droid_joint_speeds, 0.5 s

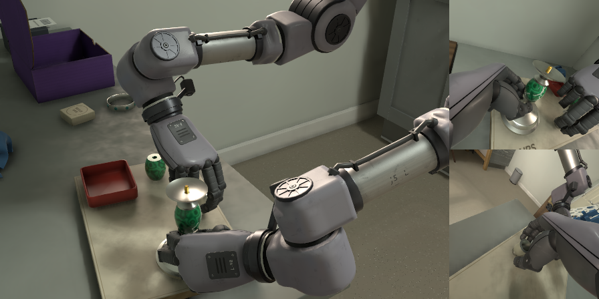R joints 29 5 66 45 -100 -97, 519 -204 50, 4 6 -100, -17 98 5, 39, tips 15 20 125, 23 75 125, 5 73 125, -11 40 62, -27 39 56. L joints 36 -16 35 62 -45 -23, 590 -117 58, -18 -85 -50, -97 22 -3, 16, tips 15 -29 124, 21 -57 125, 5 -63 126, -12 -43 56, -28 -40 51. Torso joints 604. Base. Camera 870 392 562, -48 -71 -52, -83 56 0

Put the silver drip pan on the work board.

[-0.01, 0.02, 0.32, 0.05, -0.23, 0.23, 0.49, 0.000, -0.013, -0.002, 0.001, 0.009, 0.000, 0.000, 0.012, 0.000, 0.000, -0.001, 0.003, 0.000, -0.002, 0.003, 0.00, 0.00, 0.00, 0.00, 0.00, 0.00, 0.99, 0.000, 0.000, 0.000, 0.000, 0.000, 0.000, 0.000, 0.000, 0.000, 0.000, 0.000, 0.000, 0.000, 0.000, 0.000, 0.000, 0.000, 0.000, 0.000]
